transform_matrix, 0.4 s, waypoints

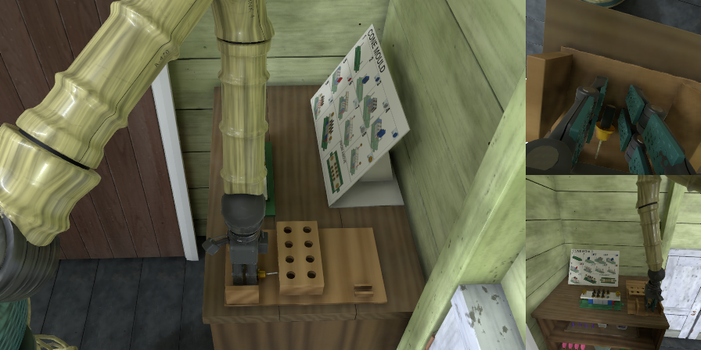R 407 -420 851, -1 1 -100, 95 32 -1, 25. Base. Camera -162 -662 1852, 63 22 -74, 33 -94 0
matrix: -0.320 0.947 -0.012 0.407 0.947 0.321 0.009 -0.420 0.012 -0.009 -1.000 0.851; gripper: 0.025
base: 0.000 0.000 0.000

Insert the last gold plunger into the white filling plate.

matrix: -0.320 0.947 -0.009 0.407 0.947 0.320 0.010 -0.421 0.012 -0.005 -1.000 0.843
base: 0.000 0.000 0.001
